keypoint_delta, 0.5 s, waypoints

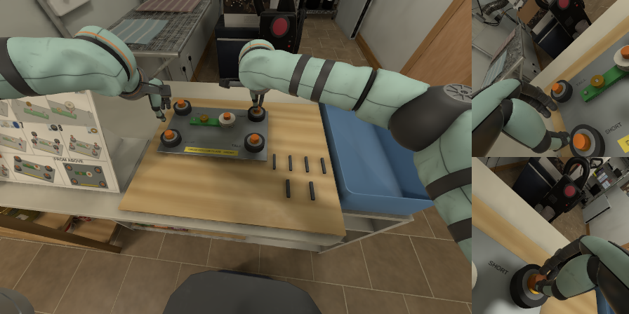R 55 367 454, 0 100 1, 30 0 95, 8, tips 12 29 105, 18 49 106, 3 50 106. L -194 307 361, 0 100 1, 5 1 -100, 33, tips 13 -17 104, 18 -62 105, 3 -62 106. Base. Head 7 42. Camera 446, -2 82 57, 100 3 0

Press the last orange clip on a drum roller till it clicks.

R500510501502500506497500490t501510497i499493498m500497498 L500501501501500496500500505t500500500i500500500m500500500 B500500500
